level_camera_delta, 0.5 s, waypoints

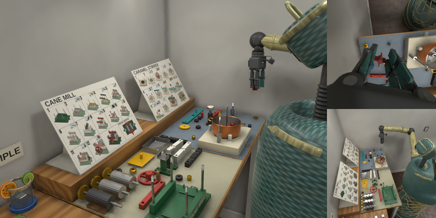R 497 395 1444, 4 100 -6, -77 0 -63, 31. Base. Camera 632, -1 34 94, 100 3 0

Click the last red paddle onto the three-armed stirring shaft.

R446446456500489500470
